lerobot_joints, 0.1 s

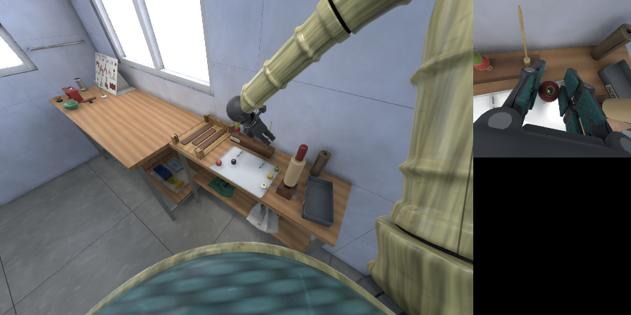R joints 141 13 30 119 99 68 -37, 679 -200 191, 24 -59 -77, -92 -40 1, 32. Torso joints 573. Head -6 46. Camera 130 -8 642, 69 -7 -72, -10 -99 0
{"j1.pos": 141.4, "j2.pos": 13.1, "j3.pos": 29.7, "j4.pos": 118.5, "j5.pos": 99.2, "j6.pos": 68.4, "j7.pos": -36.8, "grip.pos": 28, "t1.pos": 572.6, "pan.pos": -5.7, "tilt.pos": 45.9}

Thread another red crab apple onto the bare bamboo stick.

{"j1.pos": 144.6, "j2.pos": 16.1, "j3.pos": 29.9, "j4.pos": 117.7, "j5.pos": 95.5, "j6.pos": 66.9, "j7.pos": -46.8, "grip.pos": 24, "t1.pos": 572.6, "pan.pos": -5.7, "tilt.pos": 45.9}
